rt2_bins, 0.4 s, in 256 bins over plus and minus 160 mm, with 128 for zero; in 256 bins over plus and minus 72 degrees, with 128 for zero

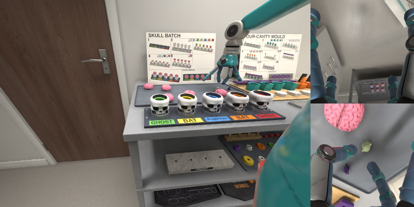R 313 -665 58, 0 1 -100, 75 -66 -1, 24, tips 0 -18 123, 93 0 111, 0 19 123, -93 0 112. L 397 370 265, 0 0 -100, 0 -100 0, 126, tips 0 73 123, 73 0 123, 0 -73 123, -73 0 123. Base. Head -41 29. Camera 145 -61 214, 66 -58 -48, -66 -75 0

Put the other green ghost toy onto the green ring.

0 129 127 127 128 128 128 212 128 129 128 128 128 128 128 127 128 127 128 127 128 128 128 128 128 128 0 128 128 128 128 128 128 128 128 128 128 128 128 128 128 128 128 128
